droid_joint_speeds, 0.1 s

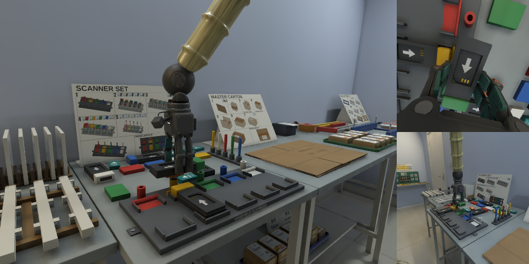R joints 132 7 24 110 -44 -33 -27, 679 -68 84, 0 0 -100, 98 -21 0, 57. Torso joints 634. Base. Camera 187 332 297, 71 -68 -19, -69 -72 2

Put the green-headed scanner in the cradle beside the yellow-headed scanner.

[0.01, 0.13, 0.05, 0.15, -0.29, -0.01, -0.47, 0.57, -0.001, 0.000, 0.000, 0.00]
